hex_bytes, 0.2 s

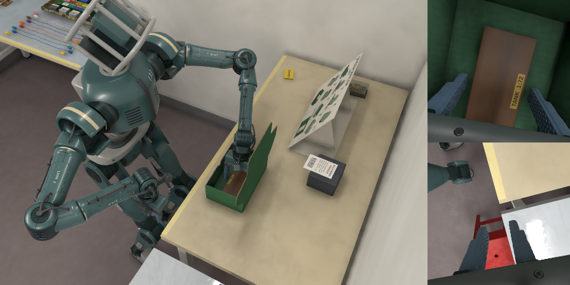R -246 1214 703, 0 100 0, 86 0 -51, 30. L 46 1341 927, -12 97 -21, -89 -1 45, 86. Base. Camera 1361, -3 77 64, 100 4 0

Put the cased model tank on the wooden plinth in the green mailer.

800800800800800800BA28718075668118097DA377800800800
